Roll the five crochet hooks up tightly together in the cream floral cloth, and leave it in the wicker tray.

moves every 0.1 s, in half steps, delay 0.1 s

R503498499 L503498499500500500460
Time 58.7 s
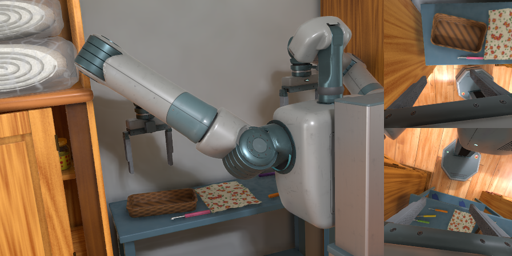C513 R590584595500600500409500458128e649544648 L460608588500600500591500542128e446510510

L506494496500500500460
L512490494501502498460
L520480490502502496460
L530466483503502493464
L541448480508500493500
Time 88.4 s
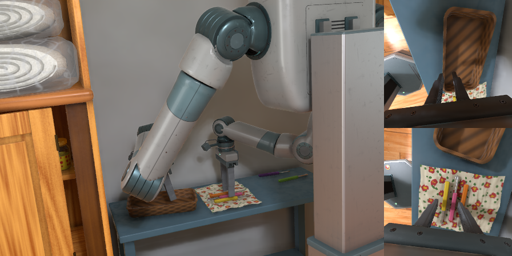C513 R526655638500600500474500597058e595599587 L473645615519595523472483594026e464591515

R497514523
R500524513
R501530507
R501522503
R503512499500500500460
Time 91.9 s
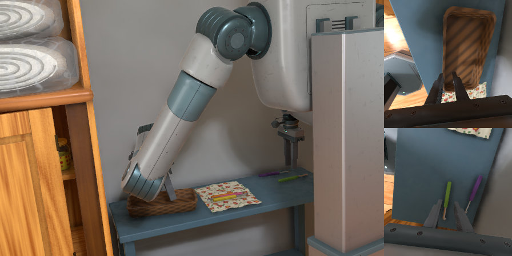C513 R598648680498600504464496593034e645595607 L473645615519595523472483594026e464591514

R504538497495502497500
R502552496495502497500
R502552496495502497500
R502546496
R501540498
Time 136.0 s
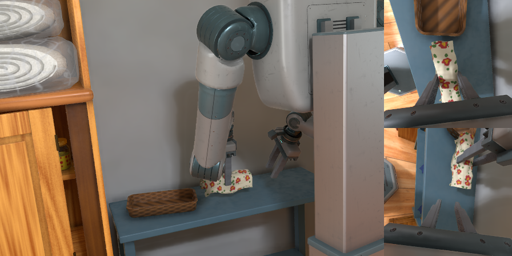C513 R568634630470584546483448584040e653605553 L525644640497600509475491596051e507595553

L406472506531504505500
L387484508534504505500e420510425
L378488507537504506500e414508415
L375488506538506505500
L379494492534508505500
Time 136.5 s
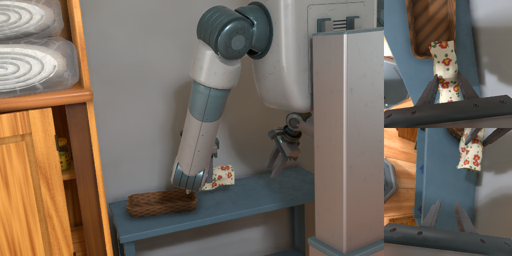C513 R568634630470584546483448584040e653605553 L507638640496596528480472594050e493598541

L382490487533510506500
L383490485535510507500
L382490487535510507500e427488407
L381490489535508507500e428484409
L384488492533508506500
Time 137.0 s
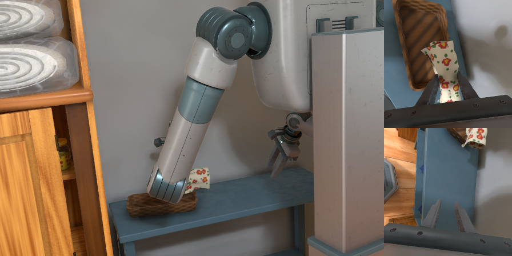C513 R568634630470584546483448584040e653605552 L481638639495586551487449585050e479597523

L394488491530508507500
L412486491526508507500
L434488492520506506500
L460490494514504503500
hold
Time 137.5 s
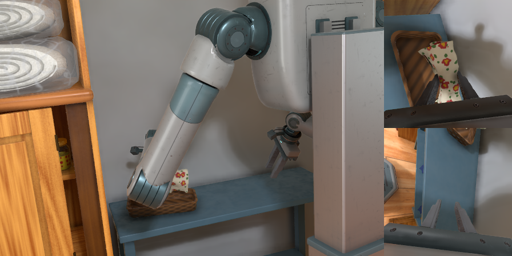C513 R567634630470584546483448584040e653606553 L462636637494576565493435576050e468594510

hold
hold
hold
hold
hold
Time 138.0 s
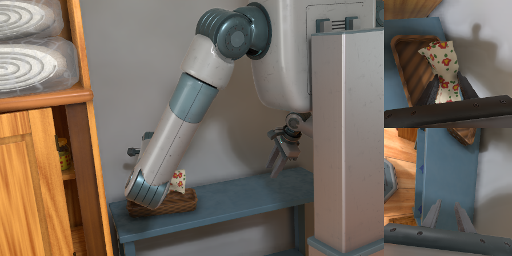C513 R567634630470584546483448584040e653606553 L460636637494575566493433574050e467593508

hold
hold
hold
hold
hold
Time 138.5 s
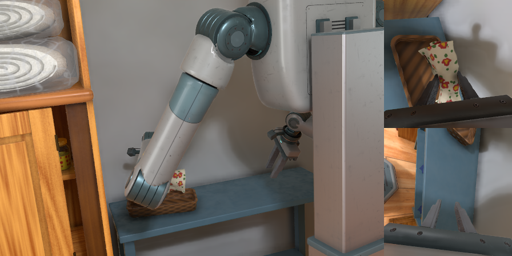C513 R567634630470584546483448584040e653606553 L460636637494575566493433574050e467593508

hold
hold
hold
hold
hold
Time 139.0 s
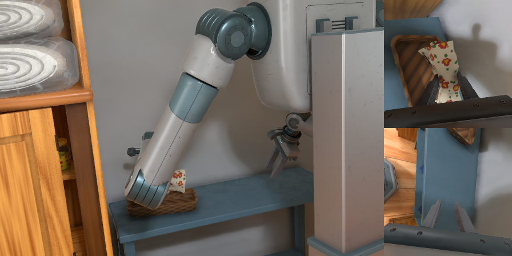C513 R567634630470584546483448584040e653606553 L460636637494575566493433574050e467593508

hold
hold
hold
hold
L505522498
L506548497501500503500
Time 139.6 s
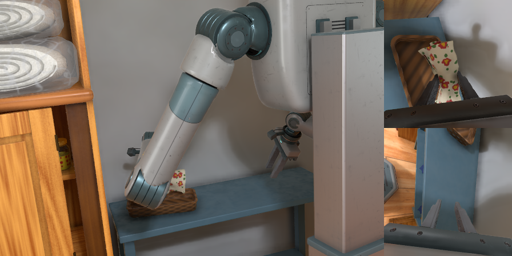C513 R567634630470584546483448584040e653606553 L460636637494575566493433574050e467593508

L507570495
L506572489496500503500
L507562483488500501500e506502510
L506548476478500499500
L505532473468500496500
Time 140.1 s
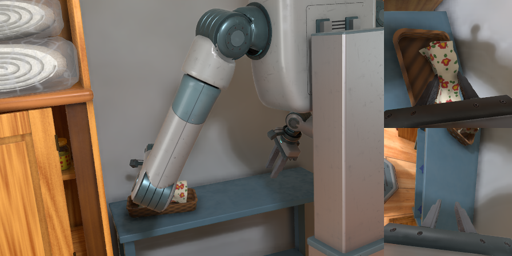C513 R567634630470584546483448584040e653606553 L461647637494575565493434575050e470595508

L503522472462502495500
L504516475459502496500
L504512475456502497500
L505508478456500497500
L504508480454500496500
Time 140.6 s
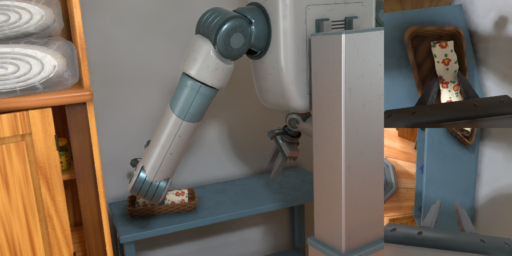C513 R567634630470584546483448584040e653605553 L461656632496590543492457590050e468593518

L504510480454502496500
L504510480454502496500
L506512480457502495500
L499506493465498497500
L500506496474498497500
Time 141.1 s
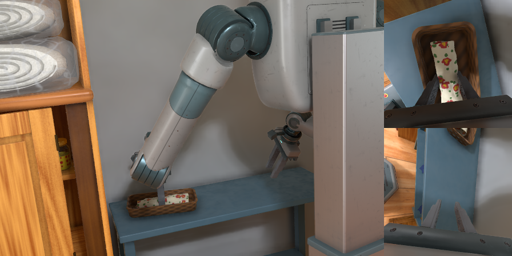C513 R568634630470584546483448584040e653605552 L462658627499599512492488599050e467588534

L500504496486498501512
L501500498495500502500
hold
hold
L502494496
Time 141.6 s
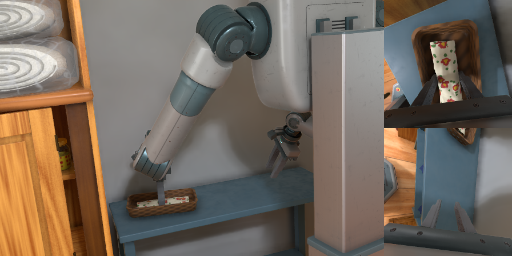C513 R568634630470584546483448584040e653605552 L462659627499600500491500600062e468586542

L501472498
L501446498
L502418496504500500500e473486490
L504400488508500502500
L509390475518500505500
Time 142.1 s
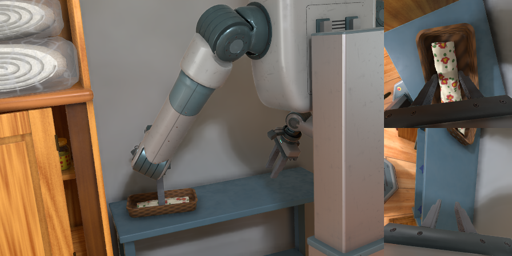C513 R568634630470584546483448584040e653605553 L462655627499600500491500600062e466585541

L514386462528500508500
L517386450537500511500
L520390445541500513500
L517406450537500511500
L515428460529500509500
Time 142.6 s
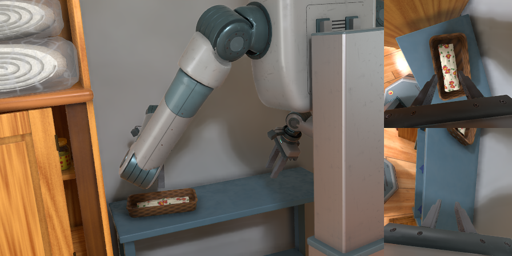C513 R568634630470584546483448584040e653605552 L464631620493598520492479598062e460586525

L510456476518500505500
hold
hold
L503496499
hold
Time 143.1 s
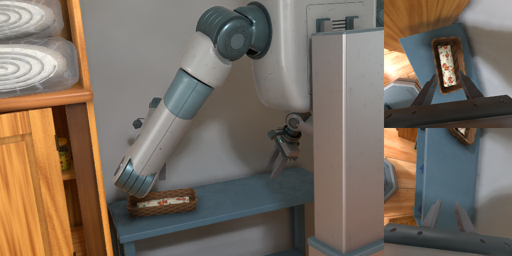C513 R567634630470584546483448584040e653605553 L466621615489594533493466594062e459587514

hold
hold
hold
hold
hold
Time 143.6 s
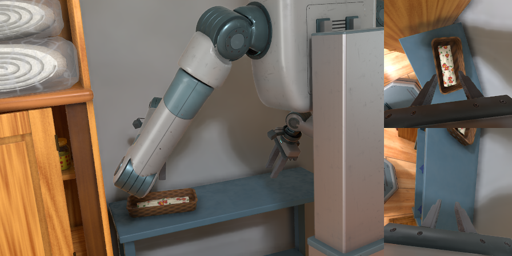C513 R567634630470584546483448584040e653605553 L466621615489594533493466594062e459587514

hold
hold
hold
hold
hold
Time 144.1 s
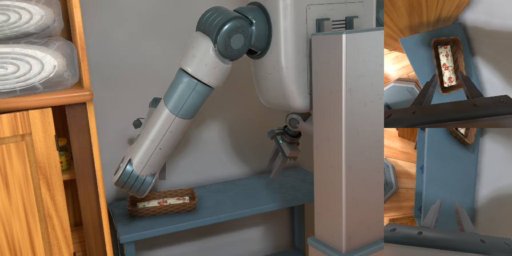C513 R567634630470584546483448584040e653605553 L466621615489594533493466594062e459587514

done
